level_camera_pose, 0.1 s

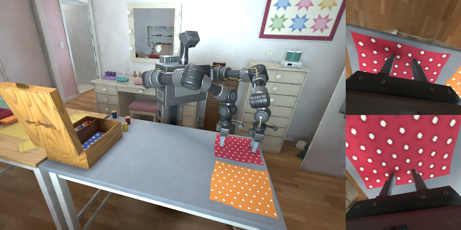R 313 569 861, 0 100 1, -27 0 -96, 45. L 482 569 814, 0 100 0, -27 0 -96, 45. Base. Camera 590, 1 42 91, 100 -3 0
R578642465500600501473500404045 L621642453500600500473500404045 B500500500

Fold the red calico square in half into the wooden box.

R578644465500600500473500404045 L620644454500600500473500404045
